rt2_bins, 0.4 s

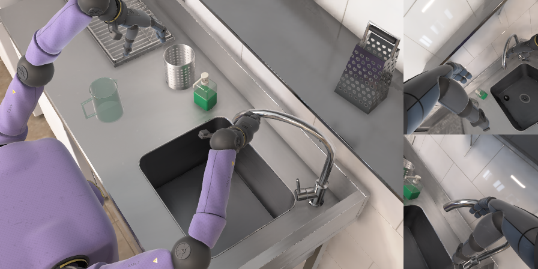R 667 -134 1212, 24 9 -97, 89 38 26, 83, tips 17 -11 104, 26 91 107, 7 91 107. L 498 102 1474, 0 0 -100, -100 0 0, 83, tips 17 11 104, 26 -92 107, 7 -92 107. Camera 124 -771 2372, 31 50 -81, 84 -55 -2

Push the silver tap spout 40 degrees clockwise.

0 145 143 128 128 129 115 0 128 128 128 128 128 127 128 128 128 128 129 128 128 128 128 0 128 128 128 128 128 128 128 128 128
